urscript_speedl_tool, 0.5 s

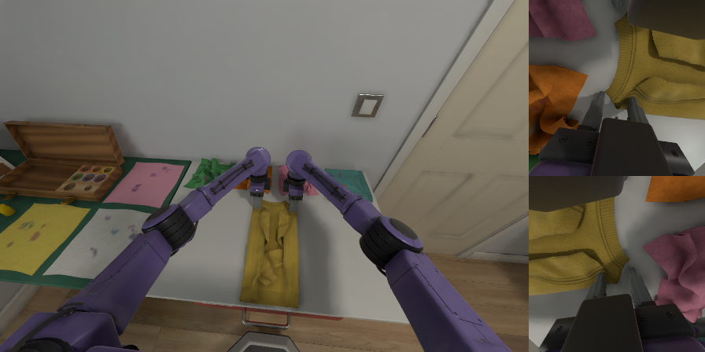R 115 640 468, -1 100 -10, 9 10 99, 42. L -24 639 483, -1 100 -10, -8 -10 -99, 42. Base. Head 6 46. Camera 1455, 0 72 70, 100 0 0

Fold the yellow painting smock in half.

speedl(in_tool([-0.001, -0.010, 0.002, 0.00, 0.00, 0.00]), a=5) # right
rq_move(178) # right
speedl(in_tool([0.001, 0.011, 0.001, 0.01, 0.01, 0.01]), a=5) # left
rq_move(183) # left
set_base([0.000, 0.000, 0.000])
set_head([0.00, 0.00])
